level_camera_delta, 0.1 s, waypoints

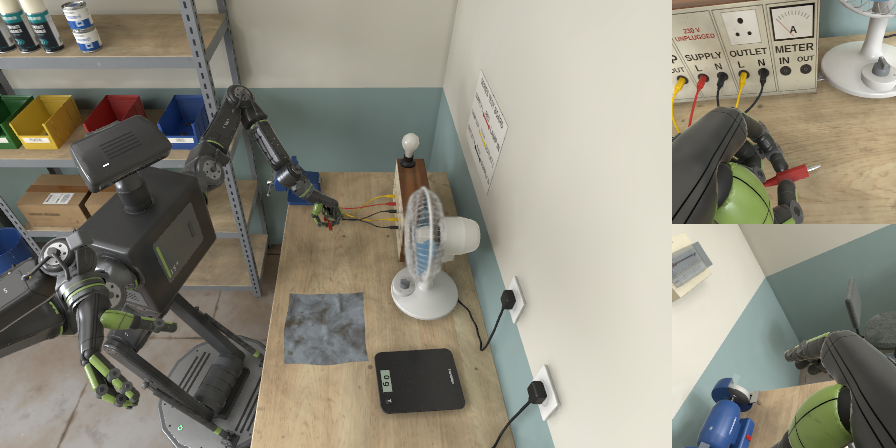R -291 602 313, 87 45 -19, -19 -5 -98, 96, tips 15 -12 123, 21 106 124, 4 106 125, -13 107 122, -28 104 102. L -36 1023 1003, 13 87 -48, -97 -1 -26, 1, tips 18 -34 106, 19 -56 108, 6 -45 63, -10 -42 56, -22 -41 51. Base. Camera 1977, -1 71 71, 100 2 0

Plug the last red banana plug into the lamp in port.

R500500500t500500500 L521491530499482501499t500498499i501504498m500501500r500500500l501501500 B500500500
